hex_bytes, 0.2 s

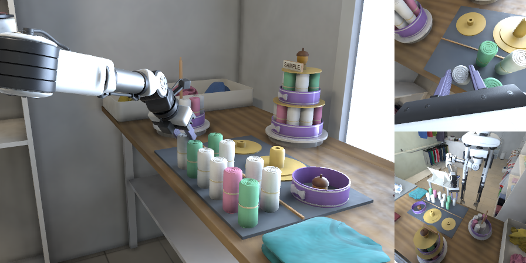R -34 344 1021, 34 75 58, 87 -1 -50, 40. Base. Camera 449, 0 31 95, 100 0 0

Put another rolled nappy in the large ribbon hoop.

88D7F37A18148027EBB91800800800
